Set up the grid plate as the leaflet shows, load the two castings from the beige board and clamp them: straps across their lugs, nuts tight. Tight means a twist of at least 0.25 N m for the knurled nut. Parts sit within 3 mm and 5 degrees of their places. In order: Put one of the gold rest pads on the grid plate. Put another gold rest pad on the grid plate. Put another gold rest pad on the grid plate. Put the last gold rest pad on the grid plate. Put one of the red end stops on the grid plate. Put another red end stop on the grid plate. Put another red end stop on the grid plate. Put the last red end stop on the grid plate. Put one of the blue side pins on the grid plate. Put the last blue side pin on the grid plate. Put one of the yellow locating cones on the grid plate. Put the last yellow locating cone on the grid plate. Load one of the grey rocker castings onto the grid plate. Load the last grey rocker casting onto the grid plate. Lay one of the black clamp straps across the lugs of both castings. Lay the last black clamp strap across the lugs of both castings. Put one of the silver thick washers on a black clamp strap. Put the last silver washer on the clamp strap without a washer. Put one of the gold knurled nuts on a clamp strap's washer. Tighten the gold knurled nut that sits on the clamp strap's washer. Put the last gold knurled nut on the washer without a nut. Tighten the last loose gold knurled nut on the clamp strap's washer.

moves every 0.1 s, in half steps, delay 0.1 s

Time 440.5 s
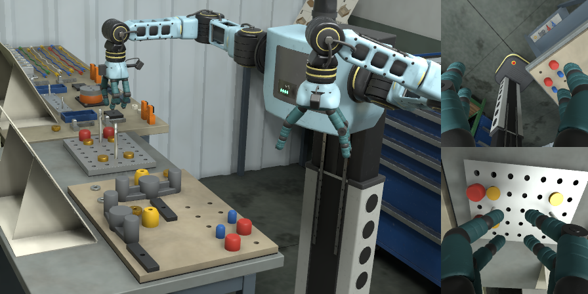C520 R426663789499600501557501418024t519480631i519520631m481520631r481480631e492609827 L549621603500600500403500523111t519566631i519434631m481434631r481566631e620594614

R559508355499466499500
R562510355499466499500
R566512356497466497500
R569512359497466497500
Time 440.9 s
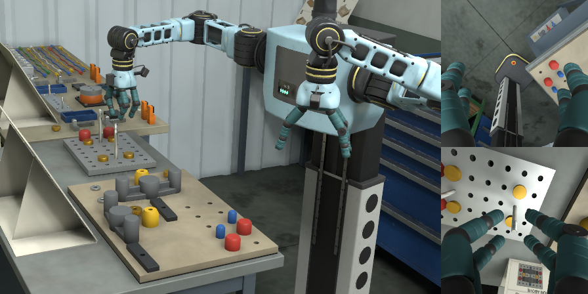C520 R434664767499600501570501429024t519480631i519520631m481520631r481479631e486608823 L549621603500600500403500523111t519566631i519434631m481434631r481566631e620594614

R572512359497466497500
R575512362499466499500
R579512363499466499500
R581512364499466499500
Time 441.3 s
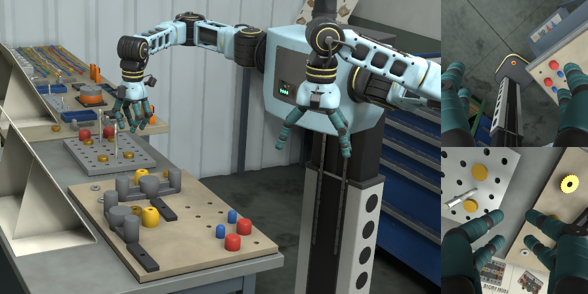C520 R444666746500600501582501442024t519480631i519520631m481520631r481479631e476609815 L549621603500600500403500523111t519566631i519434631m481434631r481566631e620594614

R584512367499466499500
R588512368499466499500e428506402
R591512371497466500500e432502392
R594512374497466500500
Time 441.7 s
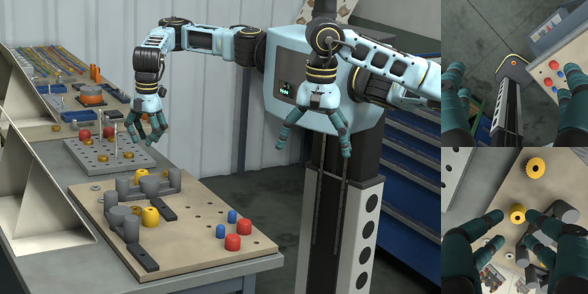C520 R457668725500600501591501458024t519480631i519520631m481520631r481479631e464610801 L549621603500600500403500523111t519566631i519434631m481434631r481566631e620593614

R597512377497466500500
R600512379499466499500
R602512382499466499500
R604512384499466499500
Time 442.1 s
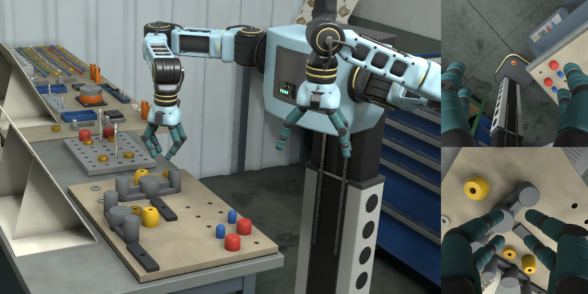C520 R471670706499600501597501475024t519480631i519520631m481520631r481479631e456611781 L549621603500600500403500523111t519566631i519434631m481434631r481566631e620594614

R607512386499466499500
R611512388499466499500e502510349
R614512390499466499500e515508350
R616514395497466500500e527504355
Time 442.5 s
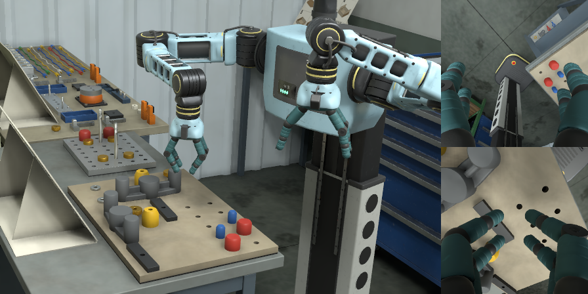C520 R487672688500600501600500492024t519480631i519520631m481520631r481479631e455613757 L550621602500600500403500523111t519566631i519434631m481434631r481566631e620594614

R617514396497466500500e539510359
R617516399497466500500e552514363
R619520400499468499500e564518368
R614528404497472497500e574516375
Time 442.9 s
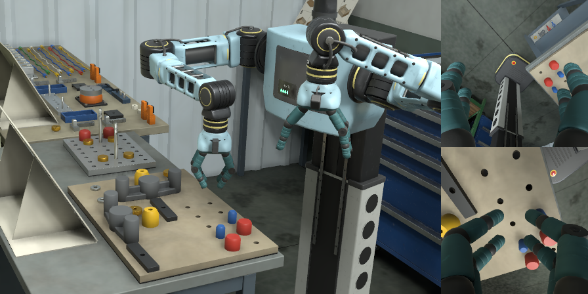C520 R504674672499600501599501510024t519480631i519520631m481520631r481479631e462615735 L550621602500600500403500523111t519566631i519434631m481434631r481566631e620594614

R605538412497480497500e575524394
R587546428496486499500
R561550453497492500500
R536546473
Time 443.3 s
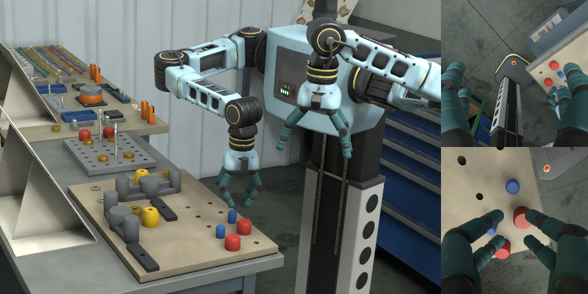C520 R518681659500600501598500519024t519480631i519520631m481520631r481479631e473618720 L550621602500600500403500523111t519566631i519434631m481434631r481566631e620594614

R518534490
hold
hold
hold
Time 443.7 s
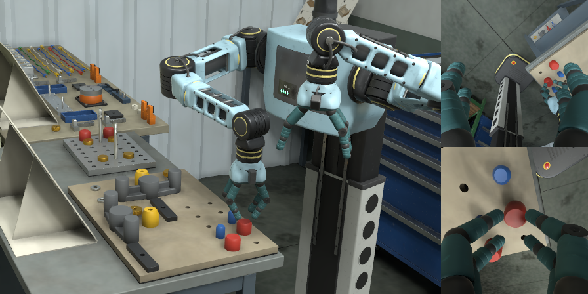C520 R520685658500600500598500520024t519480631i519520631m481520631r481479631e475620718 L550621602500600500403500523111t519566631i519434631m481434631r481566631e620594614

R500500503
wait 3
R499500504
R497500506
hold
hold
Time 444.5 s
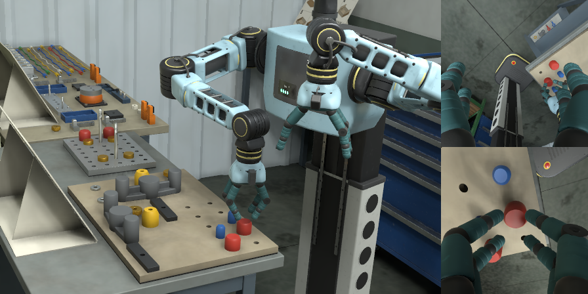C520 R520685658500600500598500520024t519480631i519520631m481520631r481479631e475620719 L550621602500600500403500523111t519566631i519434631m481434631r481566631e620594614

hold
hold
R500518506t500497500i500503500m500503500r500498500
R503538508
R503552508r500498500
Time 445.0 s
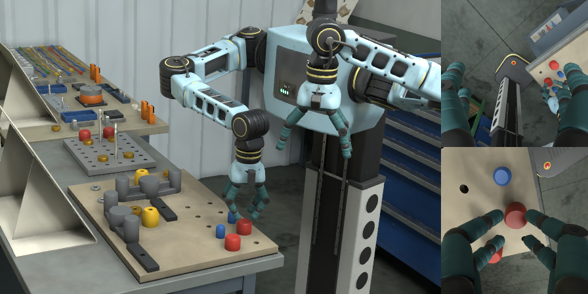C520 R520687658500600500598500520027t519478631i519521631m481521631r481478631e475621719 L550621602500600500403500523111t519566631i519434631m481434631r481566631e620594614

R503550506
R502536504
R500520503
R500508503
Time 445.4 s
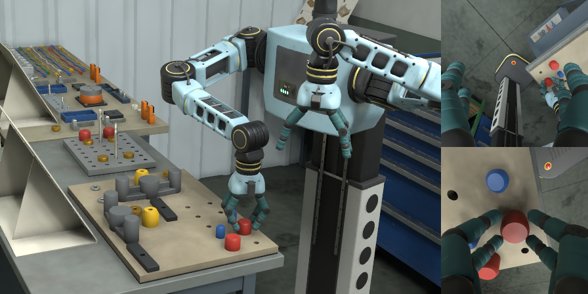C520 R520694658500600500598500520030t519477631i519523631m481523631r481477631e476624719 L550621602500600500403500523111t519566631i519434631m481434631r481566631e620594614

hold
hold
hold
Rt500512500i500489500m500489500r500512500
R500498503500502500500
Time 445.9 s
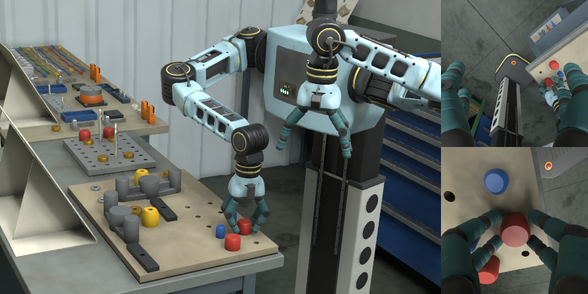C520 R520695659500600500598500520030t519477631i519523631m481523631r481477631e476625719 L550621602500600500403500523111t519566631i519434631m481434631r481566631e620594614

Rt500502499i500498499m500498499r500503499
Rt500503498i500492497m500491497r500509496
Rt500509495i500483492m500482492r500518491
Rt500514494i500478490m500477489r500523489
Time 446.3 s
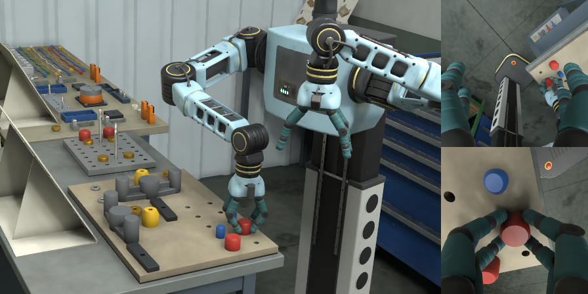C520 R520695658500600500598500519015t519485630i519516630m481517631r481484631e476625719 L550621602500600500403500523111t519566631i519434631m481434631r481566631e620594614

Ri500480491m500479490
R500496503t499509496i500485493m500484493r500518492
R500484503t499506498i500488495m500487495r500515494
R500472503499498499500
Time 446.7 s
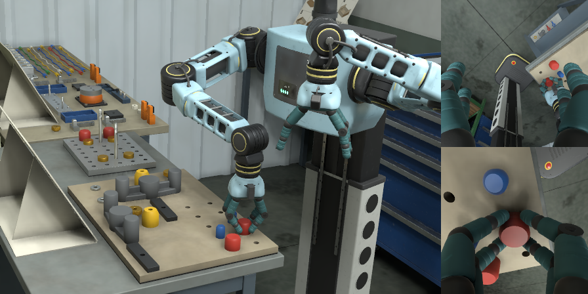C520 R520695659500600500598500519012t519486629i519514630m481515630r481485630e476625719 L550621602500600500403500523111t519566631i519434631m481434631r481566631e620594614

R499458504
R495450509
R478440523500502500500
R459436544500508500500t500508496i500486494m500484493r500517492
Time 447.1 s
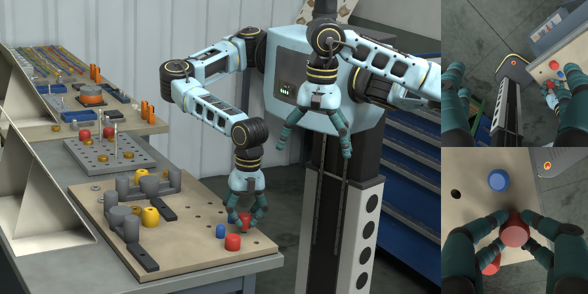C520 R520689659500600500598500520013t519486630i519515630m481515630r481484630e473621720 L550621602500600500403500523111t519566631i519434631m481434631r481566631e620594614

R433438569500518500500t500510496i500484493m500482492r500519491
R415442588500528500500t500511495i500481491m500480490r500522489
R400450601501538501500r500521490
R394454607501542501500
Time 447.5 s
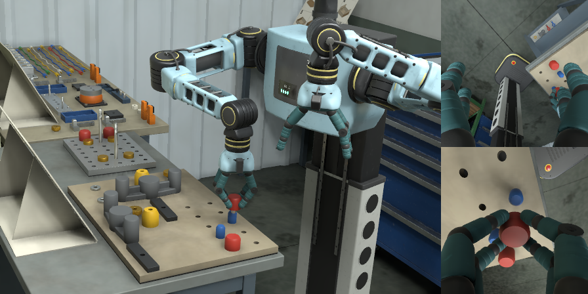C520 R510680669500600499599500510012t519487629i519514630m481515630r481485630e463617733 L550621602500600500403500523111t519566631i519434631m481434631r481566631e620594614

R392460610501544501500t499510496
R390464611503546500500
R390466614503546500500e469476647
R390466614503546500500e481474652
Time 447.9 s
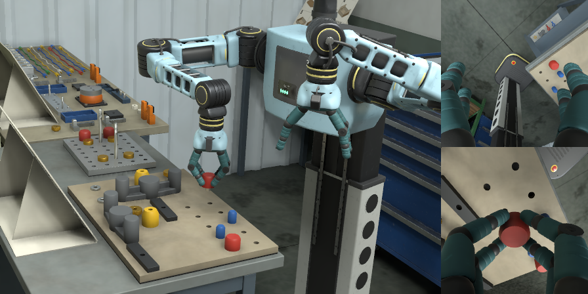C520 R493673685500600499599500487011t519487629i519514630m481515630r481485630e456614755 L550621602500600500403500523111t519566631i519434631m481434631r481566631e620594614

R390466614501546501500
R390466614500546500500
R389466612501546499500
R389466612503546500500
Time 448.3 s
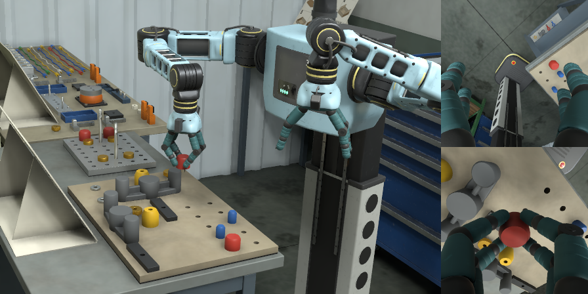C520 R476669702500600499593500464011t519487629i519514630m481515630r481485630e456611779 L550621602500600500403500523111t519566631i519434631m481434631r481566631e620594614

R389466612503546500500
R390466611501546501500
R390466611501546501500
R392468612501546501500
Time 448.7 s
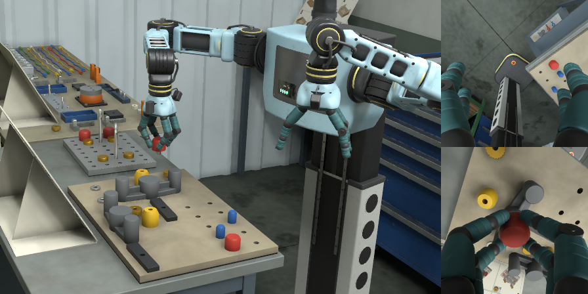C520 R459664719500600499582499442011t519487629i519514630m481515630r481485630e463609798 L549621603500600500403500523111t519566631i519434631m481434631r481566631e620594614

R390468614501546501500
R390472614501546501500
R390482614501546501500
R393500611501546501500
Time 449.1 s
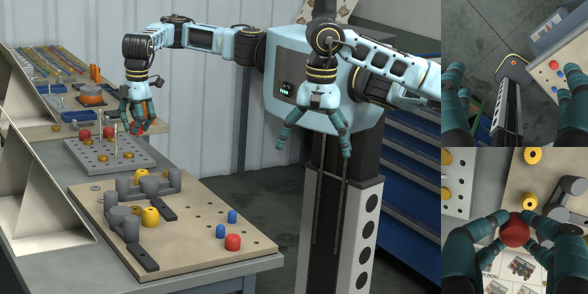C520 R442659736500600499565499424011t519487629i519514629m481515630r481485630e470609809 L549621603500600500403500523111t519566631i519434631m481434631r481566631e620594614

R401526602501540501500
R415552588501532501500
R436576569501522501500
R454594552501514501500
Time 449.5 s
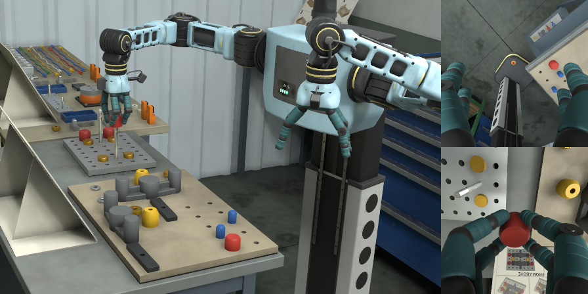C520 R428664751501600499549499413011t519487629i519514629m481514630r481485630e473609813 L549621603500600500403500523111t519566631i519434631m481434631r481566631e620594614

R470606535
R482608522
R493594513
R499574507
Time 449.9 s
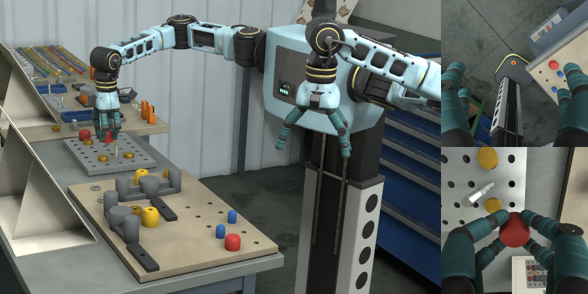C520 R422680756501600500545499411011t519487629i519514629m481514630r481485630e472610812 L549621603500600500403500523111t519566631i519434631m481434631r481566631e620594614

R502546504
hold
Rt499509497i501482492m501480491r501522490
R503500500
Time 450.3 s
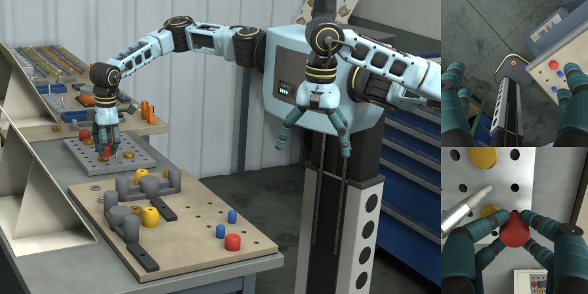C520 R422687757500600500545500411011t519487629i519514629m481514630r481485630e472611811 L549621603500600500403500523111t519566631i519434631m481434631r481566631e620594614

hold
Ri501482492m501480491r501522490
Ri501482491m501480490r501522489
Ri501482491m501480490r501522489
R503496500i501482491m501480490r501522489
R504496498i501482492m501480491r501522490
Ri501483492m501480491r501522489
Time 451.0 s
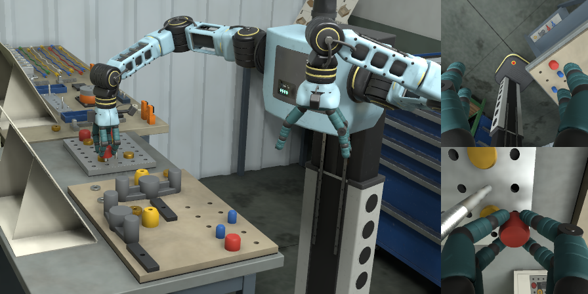C520 R422688757500600500545500411011t519487629i519513629m481514630r481485630e472611811 L549621603500600500403500523111t519566631i519434631m481434631r481566631e620594614

R504496498i501483492m501480491r501522489
Ri501482492m501480491r501522489
Ri501482492m501480491r501522489
Ri501483492m501480491r501522489
Ri501482492m501480491r501522489
R503498500i501482492m501480491r501522489
R504502501i502482492m501480491r501522489
R506506503i502482492m502480490r502522489
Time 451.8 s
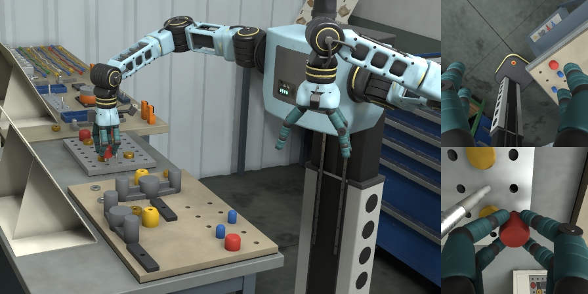C520 R422688756500600500545500411011t519487629i519514630m481514630r481485630e472611811 L549621603500600500403500523111t519566631i519434631m481434631r481566631e620594614

R506508503i502482492m502480490r502522489
R506510503i502482492m502480490r502522489
R506514503i502483492m502480491r502522489
R504520501i502483492m502480491r502522489
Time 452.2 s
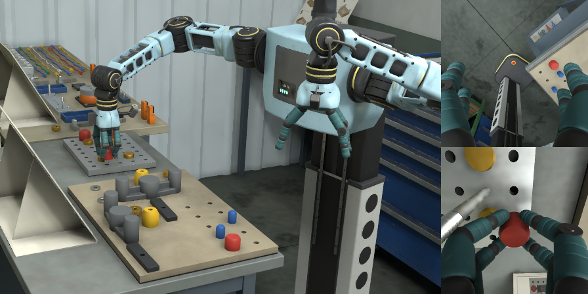C520 R423690757500600500545500411011t519487629i519513630m481514630r481485630e472611811 L549621603500600500403500523111t519566631i519434631m481434631r481566631e620594614

R503526503i502482492m502480491r502522489
R503526503i502482492m502480490r502522489
Ri502483492m502480490r502522489
Ri502483492m502480490r502522489
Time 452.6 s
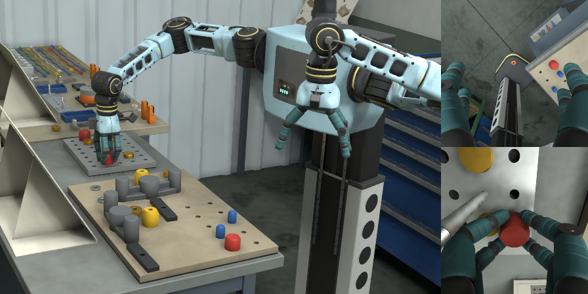C520 R423694757500600500545500411011t519487630i519513630m481514630r481485630e471612811 L549621603500600500403500523111t519566631i519434631m481434631r481566631e620594614

Ri502482492m502480491r502522489
Ri502482492m502480490r502522489
Ri502482492m502480490r502522489
Rt498508497i502482492m502480490r502522489
R503500500t499504498i501491496m501490495r501512495
R503500500500498500500t501500500i500501500m500499500r500501500
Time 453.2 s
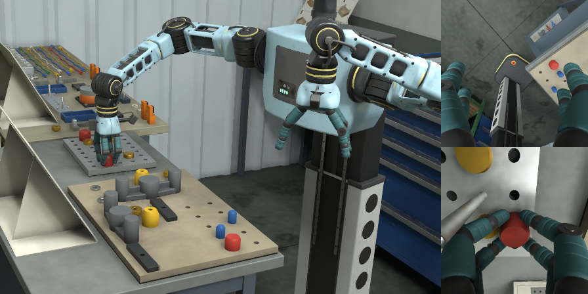C520 R423694757500600500545500411011t519487630i519514630m481515630r481484630e471612810 L549621603500600500403500523111t519566631i519434631m481434631r481566631e620594614

Rt500498500i500502500m500502500r500498500
Rt500497500i500503500m500503500r500497500
R503488500m500502500
R501468501
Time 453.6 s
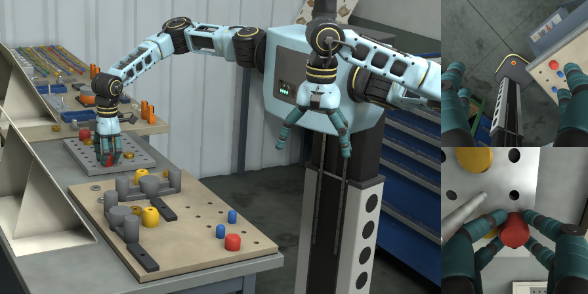C520 R423694757500600500545500411018t520483630i519517630m481518630r481481631e471612810 L549621603500600500403500523111t519566631i519434631m481434631r481566631e620594614

R504438498500502500500
R507408496
R515386484
R529374467500498500500t499498501i500502501m500501501
